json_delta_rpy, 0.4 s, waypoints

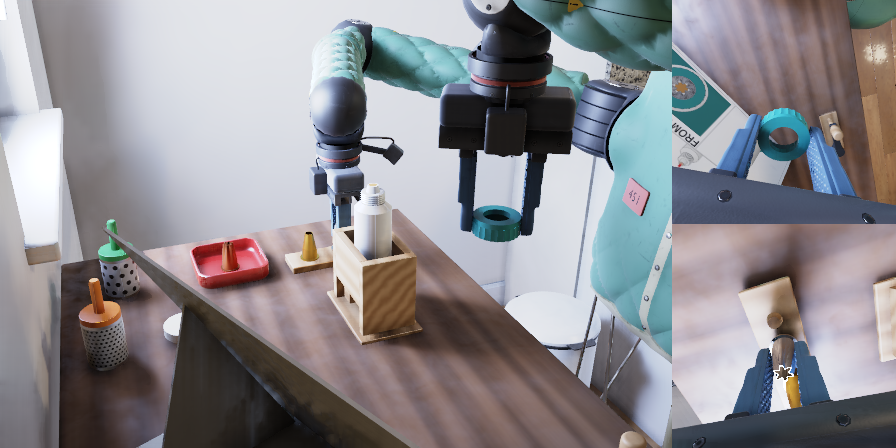R 616 -142 46, 0 0 -100, -2 100 0, 21. L 575 294 261, 0 0 -100, -90 44 0, 43. Camera 860 832 538, -21 -88 -43, -97 25 -2

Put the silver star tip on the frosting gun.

{"right": {"position": {"x": 0.0, "y": 0.5, "z": 73.5}, "rotation": {"roll": 0.0, "pitch": -0.1, "yaw": 0.0}, "grip": 0.00}, "left": {"position": {"x": -0.1, "y": 0.1, "z": 0.0}, "grip": 0.30}}
